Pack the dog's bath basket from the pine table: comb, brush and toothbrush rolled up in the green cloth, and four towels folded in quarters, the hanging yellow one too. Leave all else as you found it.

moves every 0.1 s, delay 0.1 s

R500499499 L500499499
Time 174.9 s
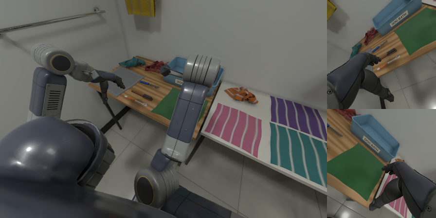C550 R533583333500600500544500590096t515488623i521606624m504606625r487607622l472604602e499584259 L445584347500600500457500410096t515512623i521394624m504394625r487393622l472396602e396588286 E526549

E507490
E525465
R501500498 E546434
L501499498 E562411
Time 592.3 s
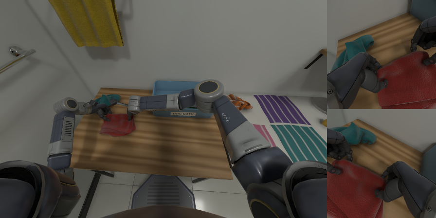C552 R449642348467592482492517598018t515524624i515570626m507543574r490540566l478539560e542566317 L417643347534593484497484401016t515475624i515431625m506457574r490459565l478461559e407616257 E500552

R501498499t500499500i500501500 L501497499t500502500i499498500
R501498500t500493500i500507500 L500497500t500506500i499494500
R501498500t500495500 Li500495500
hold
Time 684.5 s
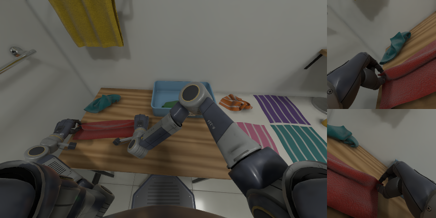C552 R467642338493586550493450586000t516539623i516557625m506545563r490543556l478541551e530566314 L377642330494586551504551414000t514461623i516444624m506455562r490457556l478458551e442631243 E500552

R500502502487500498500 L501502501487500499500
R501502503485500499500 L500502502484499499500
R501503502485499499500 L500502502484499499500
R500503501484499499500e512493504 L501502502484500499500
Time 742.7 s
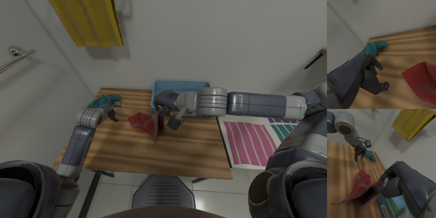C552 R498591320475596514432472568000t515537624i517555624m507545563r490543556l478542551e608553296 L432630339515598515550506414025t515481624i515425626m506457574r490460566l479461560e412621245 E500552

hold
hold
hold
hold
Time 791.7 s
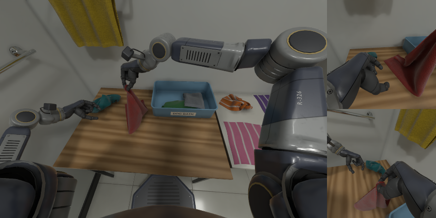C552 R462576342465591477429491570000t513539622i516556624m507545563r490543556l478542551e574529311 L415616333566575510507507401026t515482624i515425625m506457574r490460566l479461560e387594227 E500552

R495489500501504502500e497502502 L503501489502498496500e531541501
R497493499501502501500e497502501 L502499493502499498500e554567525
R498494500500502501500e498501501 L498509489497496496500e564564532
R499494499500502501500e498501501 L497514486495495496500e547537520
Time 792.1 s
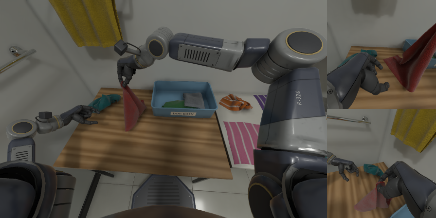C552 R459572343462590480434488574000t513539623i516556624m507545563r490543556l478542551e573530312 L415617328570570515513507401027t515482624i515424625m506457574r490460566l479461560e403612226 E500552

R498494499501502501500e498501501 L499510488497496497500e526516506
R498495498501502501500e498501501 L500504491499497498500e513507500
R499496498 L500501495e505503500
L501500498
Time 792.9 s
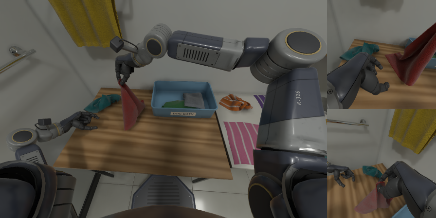C552 R458570343460590482436487576000t513539623i516556624m507545563r490543556l478542551e572530312 L414621324572567516520502402027t515482624i515424625m506457574r490460566l479461560e418623231 E500552

hold
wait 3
R502491499499499501500 L501499505500502500500
R503483500499498502500 L501499511500504500500e489496511
R504480501499498502500 L501500513500505500500e489496514
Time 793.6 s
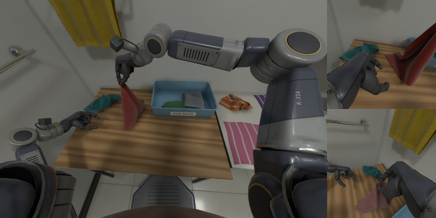C552 R458568343460589481436487576000t513539623i516556624m507545563r490543556l478542551e572530312 L414621325573567515518502402027t515482624i515424625m506457574r490460566l479461560e417623232 E500552

R504479501499498502500 L502500513500505500500e490496513
R503479500499498502500 L502499513501504500500
R503479500499498502500 L502499513501504500500
R503479499 L502500513500504500500
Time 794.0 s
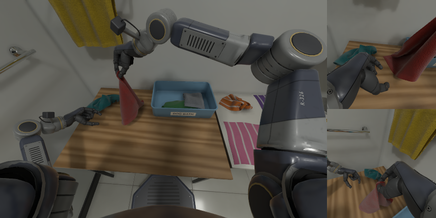C552 R459560343458588478434487574000t513539623i516556624m507545563r490543556l478542551e573530312 L414622330574567510511502401027t515482624i515424625m506457574r490460566l479461560e412621237 E500552

R503479500499498502500e498507503 L502499513500504500500
R503480500499498502500e497509504 L501499512500504500500
R503481501499498502500e496503502 L502500512500504500500
R503480500499498502500 L502500513500505500500
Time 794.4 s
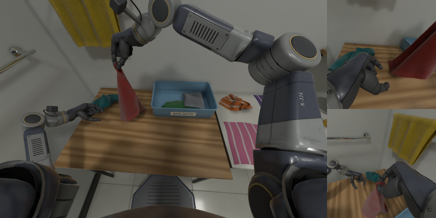C552 R460551344456587476432486572000t513539623i516556624m507545563r490543556l478542551e572532312 L415622336574567505504502400027t515482624i515424625m506457574r490460566l479461560e406617242 E500552

R503481499499498502500 L502499512501504500500
R502487499 L502498507501502500500
hold
hold
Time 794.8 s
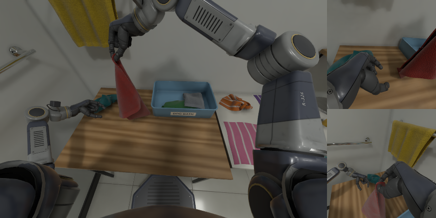C552 R461544344455585473431485571000t513539623i516556624m507545563r490543556l478542551e571531312 L415622341575567501498503400027t515482624i515424625m506457574r490460566l479461560e403615247 E500552

hold
hold
hold
hold
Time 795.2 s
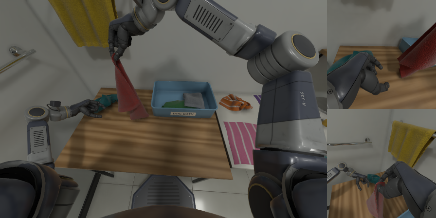C552 R460544344455585473431485571000t513539623i516556625m507545563r490543556l478542551e571531312 L415622341574567501499503400027t515482624i515424625m506457574r490460566l479461560e403615247 E500552

hold
hold
hold
hold
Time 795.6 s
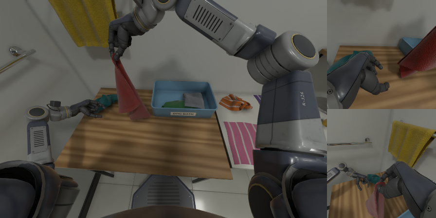C552 R460544344455585473431485571000t513539623i516556625m507545563r490543556l478542551e571531312 L415622341574567501499503400027t515482624i515424625m506457574r490460566l479461560e403615247 E500552

hold
hold
hold
hold
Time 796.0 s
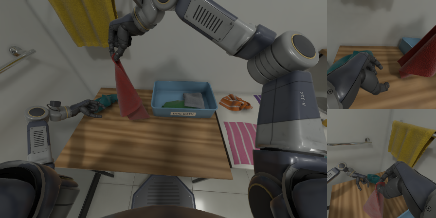C552 R460544344455585473431485571000t513539623i516556624m507545563r490543556l478542551e571531312 L415622341574567501499503400027t515482624i515424625m506457574r490460566l479461560e403615247 E500552

hold
hold
hold
hold
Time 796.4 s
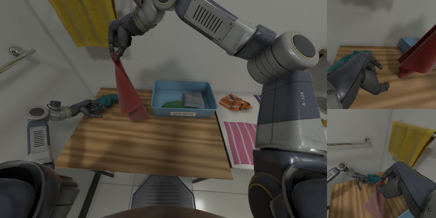C552 R460544344455585473431485571000t513539623i516556624m507545563r490543556l478542551e571531312 L415622341574567501499503400027t515482624i515424625m506457574r490460566l479461560e403615247 E500552

hold
hold
hold
hold
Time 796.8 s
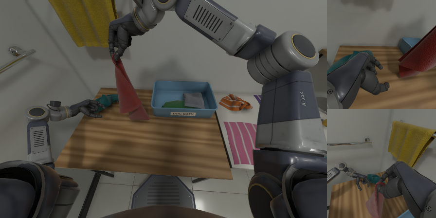C552 R460544344455585473431485571000t513539623i516556624m507545563r490543556l478542551e571531312 L415622341574567501499503400027t515482624i515424625m506457574r490460566l479461560e403615247 E500552

hold
hold
hold
hold
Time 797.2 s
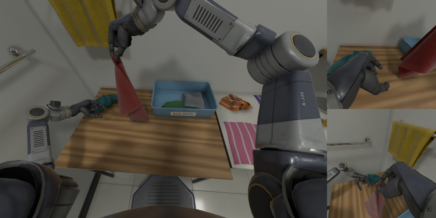C552 R460544344455585473431485571000t513539623i516556624m507545563r490543556l478542551e571531312 L415622341574567501499503400027t515482624i515424625m506457574r490460566l479461560e403615247 E500552

hold
hold
hold
hold
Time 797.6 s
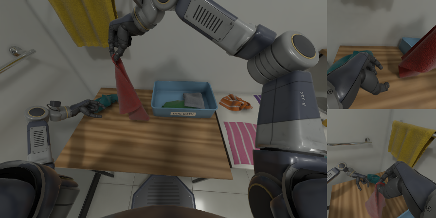C552 R460544344455585473431485571000t513539623i516556624m507545563r490543556l478542551e571531312 L415622341574567501499503400027t515482624i515424625m506457574r490460566l479461560e403615247 E500552

hold
hold
hold
hold
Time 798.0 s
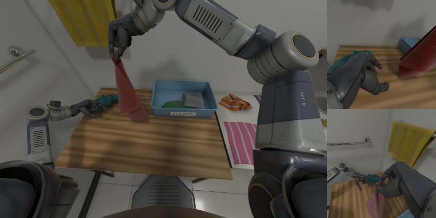C552 R460544344455585473431485571000t513539623i516556624m507545563r490543556l478542551e571531312 L415622341574567501499503400027t515482624i515424625m506457574r490460566l479461560e403615247 E500552

hold
hold
hold
hold
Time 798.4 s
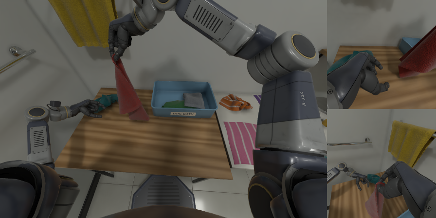C552 R460544344455585473431485571000t513539623i516556624m507545563r490543556l478542551e571531312 L415622341574567501499503400027t515482624i515424625m506457574r490460566l479461560e403615247 E500552

hold
hold
hold
hold
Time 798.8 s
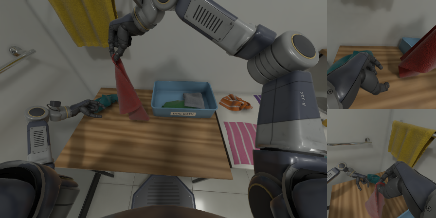C552 R460544344455585473431485571000t513539623i516556624m507545563r490543556l478542551e571531312 L415622341574567501499503400027t515482624i515424625m506457574r490460566l479461560e403615247 E500552

hold
hold
hold
R502498497501494500500 L504501504500499500500
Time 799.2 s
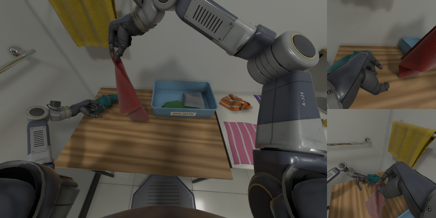C552 R460544344455585473431485571000t513539623i516556624m507545563r490543556l478542551e571531312 L415622341574567501499503400027t515482624i515424625m506457574r490460566l479461560e403615247 E500552

R502497496501489499500 L508502510499497500500
R502497497500487499500 L511503512499496499500
R501497497500487499500 L511502512500496499500
R501497496501487499500 L510502511500496499500
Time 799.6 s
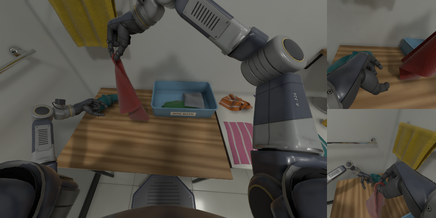C552 R461543343459586468422486561000t514539623i516556624m507545563r490543556l478542551e568534314 L418623345575566503502502400027t515482624i515424625m506457574r490460566l479461560e404615248 E500552

R501497495501486499500 L510502511500496499500
R502497496501486499500e483501502 L511502511500496499500
R502497496500487499500i502490497 L511502511499496500500
R502496496500487499500 L510502511499496500500
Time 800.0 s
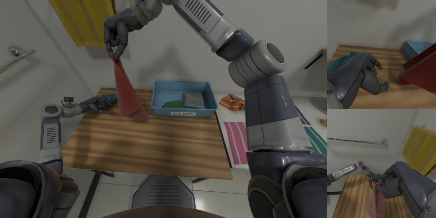C552 R461542342468587462411486543000t514539623i516556624m507545563r490543556l478542551e561536315 L422624351576565507508501400027t515482624i515424625m506457574r490460566l479461560e406617250 E500552

R501497495501488499500t502509497 L509501510500496499500e500500504
R501498496501493499500i501490496 L506500506
Rt501510497
L501499499
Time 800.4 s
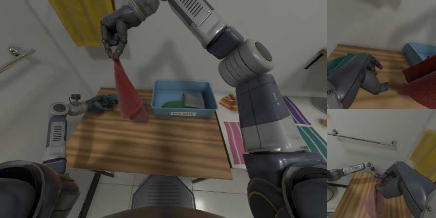C552 R462541340476587458405488528000t515538623i517555625m507545563r490543556l478542551e555536315 L426625355576564510513500401027t515482624i515424625m506457574r490460566l479461560e407617251 E500552

hold
hold
hold
R501499499
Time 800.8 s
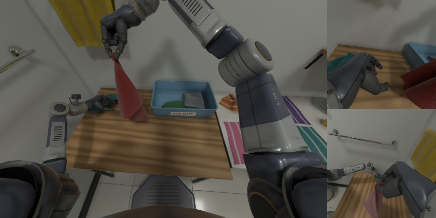C552 R462541340476587458405488528000t515538623i516556625m507545563r490543556l478542551e555536315 L425625355576564510513500401027t515482624i515424625m506457574r490460566l479461560e406617252 E500552

hold
hold
hold
hold
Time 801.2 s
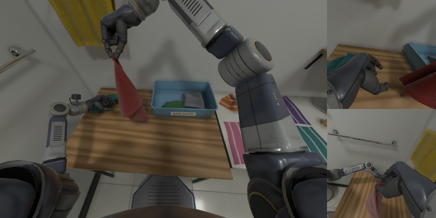C552 R462541340476587458405488528000t515538623i516556625m507545563r490543556l478542551e554536315 L425625355576564510513500401027t515482624i515424625m506457574r490460566l479461560e407617252 E500552

hold
hold
hold
hold
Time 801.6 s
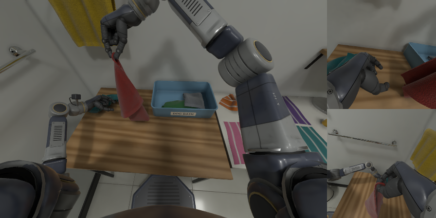C552 R462541340476587458405488528000t515538623i516556625m507545563r490543556l478542551e554536315 L425625355576564510513500401027t515482624i515424625m506457574r490460566l479461560e407617252 E500552

hold
hold
hold
hold
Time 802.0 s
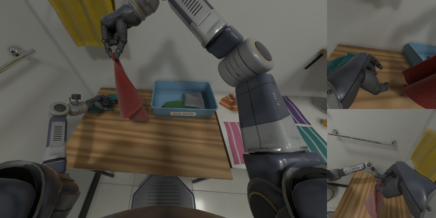C552 R462541340476587458405488528000t515538623i516556625m507545563r490543556l478542551e554536315 L425625355576564510513500401027t515482624i515424625m506457574r490460566l479461560e407617252 E500552

hold
hold
hold
hold
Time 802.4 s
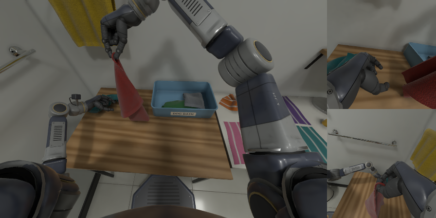C552 R462541340476587458405488528000t515538623i516556625m507545563r490543556l478542551e554536315 L425625355576564510513500401027t515482624i515424625m506457574r490460566l479461560e407617252 E500552

hold
hold
hold
hold
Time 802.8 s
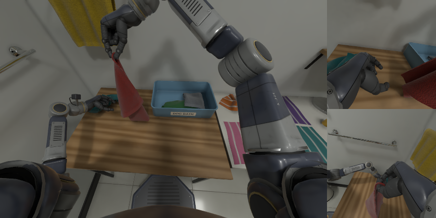C552 R462541340476587458405488528000t515538623i516556625m507545563r490543556l478542551e554536315 L425625355576564510513500401027t515482624i515424625m506457574r490460566l479461560e407617252 E500552

hold
hold
hold
hold
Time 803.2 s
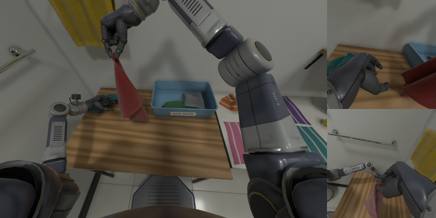C552 R462541340476587458405488528000t515538623i516556625m507545563r490543556l478542551e554536315 L425625355576564510513500401027t515482624i515424625m506457574r490460566l479461560e407617252 E500552

hold
hold
L507501506500506499500
L512502513500513498500t500499500i500501500
L514502514501515498500
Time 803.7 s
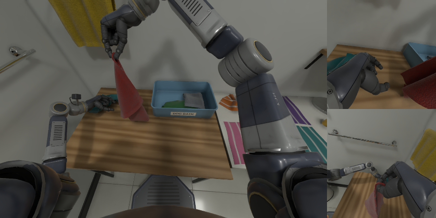C552 R462541340476587458405488528000t515538623i516556625m507545563r490543556l478542551e554536316 L426625356577564507509500400027t515482624i515424625m506457574r490460566l479461560e406616254 E500552

L514502512501515498500
L514502510501515498500t500495499i500505499m500500499r500500499l500500499
L514502509501515497500t500499500i500501500m500499500r501500500
L513502508501515497500t500496500i500504500m500500499r500500499
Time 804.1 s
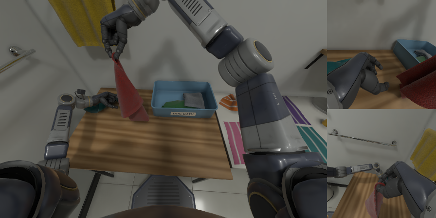C552 R462541340476587458405488528000t515538623i516556625m507545563r490543556l478542551e555536315 L432626361578561489486501401024t515480624i515426625m506457574r490460566l479461560e403610266 E500552

L513502507500515498500t500501500i500500501m500500501r500500501
L513502505500515498500t500501500i500499500
L513502504501515498500i500499500l500500501
L513502503501515498500
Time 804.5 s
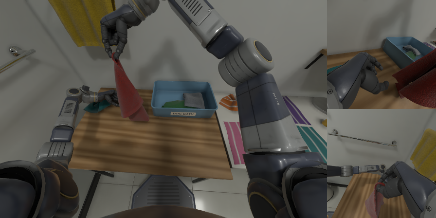C552 R462541340476587458405488528000t515538623i516556625m507545563r490543556l478542551e555536315 L438628364576558472463502407022t515479624i515427626m506457574r490460566l479461559e404603279 E500552

L513501501501514498500
L512501499501508498500
L512502497
L511502495t500495500i500505499m500500499r500500499l501500499
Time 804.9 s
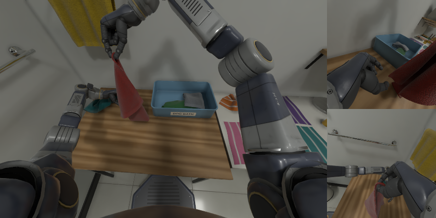C552 R462541340476587458405488528000t515538623i516556625m507545563r490543556l478542551e554536315 L443629364572556458447505416023t515480624i515427625m506457574r490460566l478461560e408597290 E500552

L510502493t500500501i499500500m500499500r500500499l501500500e498505494
L510502491t500496500i500504500m500500499l500500499
L511502489t500501500i500499500m500500501r500500501l500500501
L511502487l500500501
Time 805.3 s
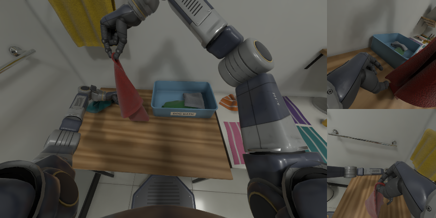C552 R462541340476587458405488528000t515538623i516556625m507545563r490543556l478542551e555536315 L447630362572556458447506415021t515478625i515428625m506456574r490460566l479461559e408600287 E500552

L509502488l501500500
L506501492
hold
hold
